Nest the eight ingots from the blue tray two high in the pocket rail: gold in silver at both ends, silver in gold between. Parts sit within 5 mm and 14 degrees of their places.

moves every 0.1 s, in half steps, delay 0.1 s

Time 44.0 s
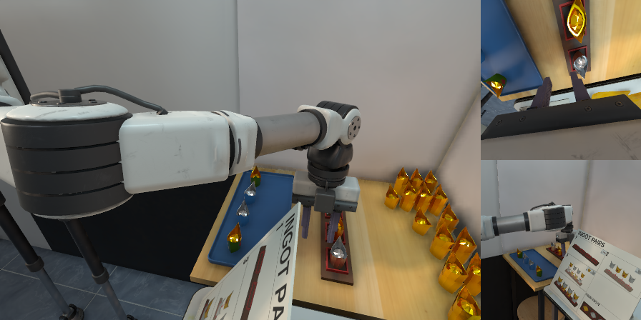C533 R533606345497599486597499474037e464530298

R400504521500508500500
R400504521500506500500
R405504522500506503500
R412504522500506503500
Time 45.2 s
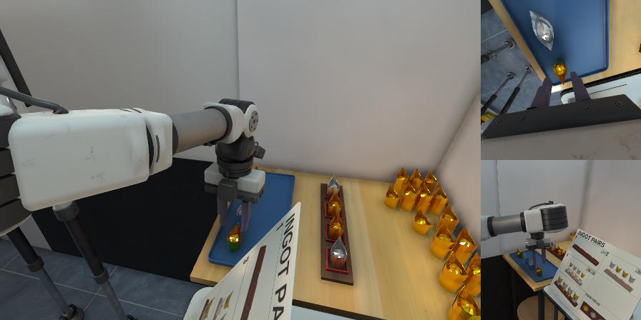C533 R494607353495599487594500465037e452525285

R497546498
R498540499
R500530500
R500522500
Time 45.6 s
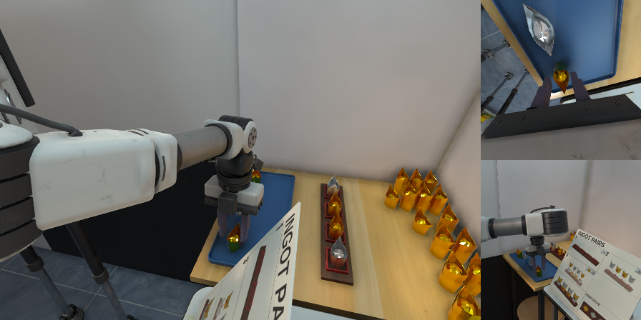C533 R494615353495599487594500466037e453530285

hold
hold
R500500500
hold
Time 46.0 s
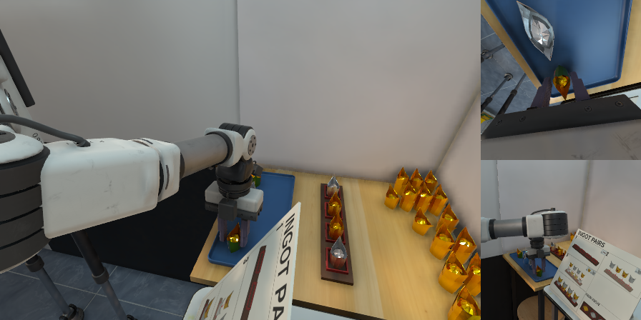C533 R493619353495599487594500466037e454531285

R500500500500500500494
hold
hold
hold
R500496500
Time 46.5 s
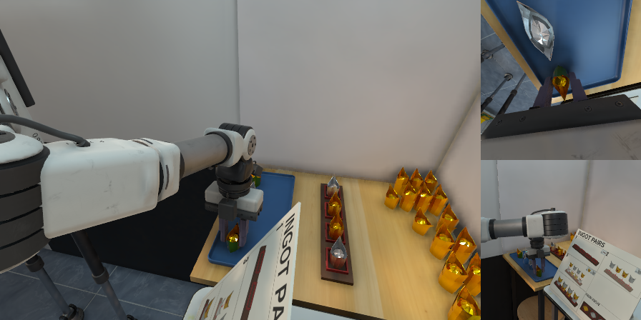C533 R493619353495599487594500466032e454531285

R500476500
R503450500
R510422497
R524410495500498500500
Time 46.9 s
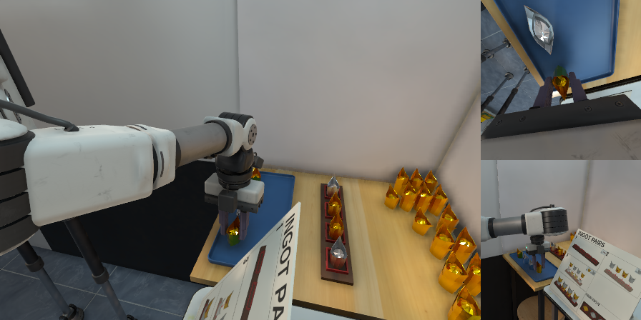C533 R494611353496599487594500466032e453528285

R557430490500496500500
R589462481499496502500
R607486476499496502500
R609496476500494500500
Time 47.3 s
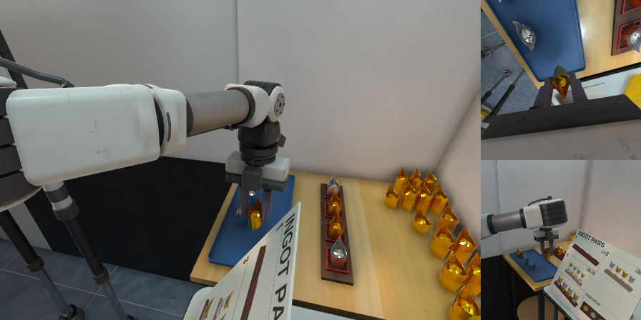C533 R505599350496599487595500468032e453522288

R609500476
R610502474498494499500
R608502477498494499500
R600502479501494498500
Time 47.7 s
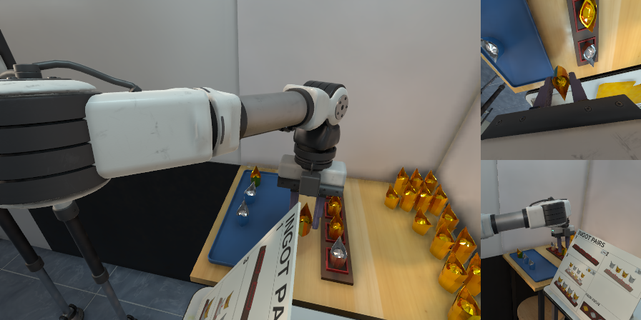C533 R532598345495599486596501473032e462525296

R579500483
R557500487500496497500
R530502492
R510502497498498499500
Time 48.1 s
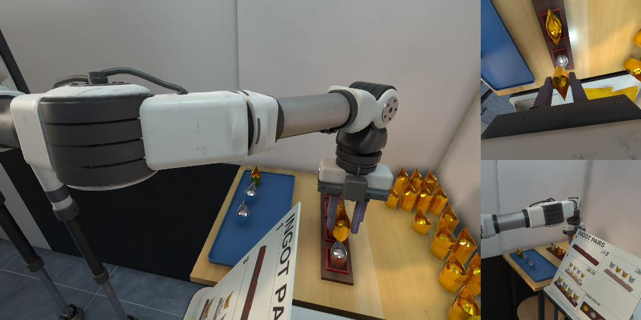C533 R547598342496599487597501475032e469529306

R501502498
hold
R500504500
R500526500
R500548500
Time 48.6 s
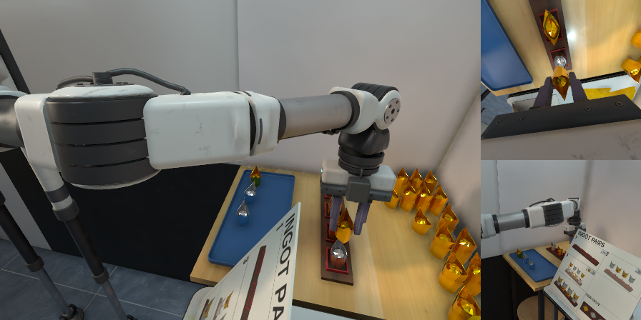C533 R547599341497599487597500476032e470530307

R502556501
R502552501
R500540500
R500528500
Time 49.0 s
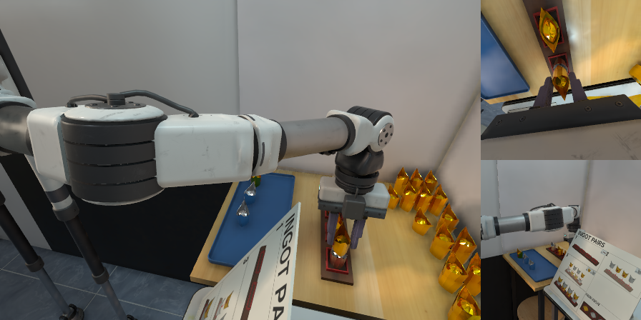C533 R547609341496599486597500476032e471535307

R500514500
hold
hold
hold
R500500500500500500506
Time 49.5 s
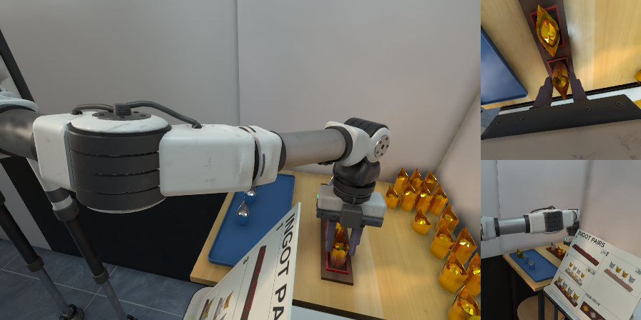C533 R547613341497599487597500476032e471537307

hold
hold
hold
R500486500
R498460499
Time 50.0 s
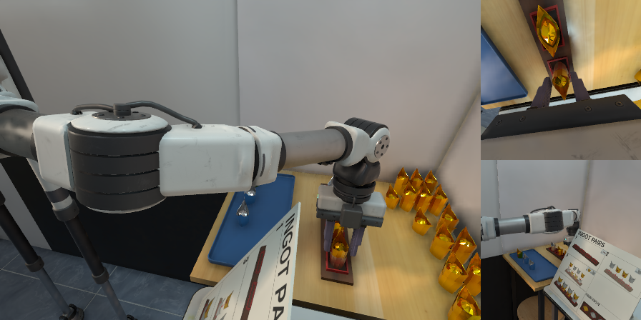C533 R547613341497599487597500476038e471537307

R483446510
R453452530503498500500
R429472547506498499500
R417492553506496499500
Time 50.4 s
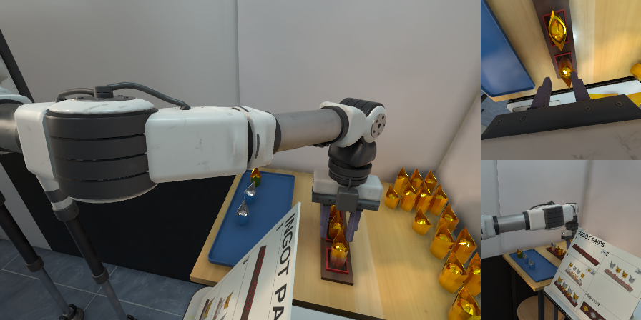C533 R543604344497599487597500476038e468531304

R414506556506496499500
R413512558507496500500e478506469
R411514557510496500500
R413514558510496500500
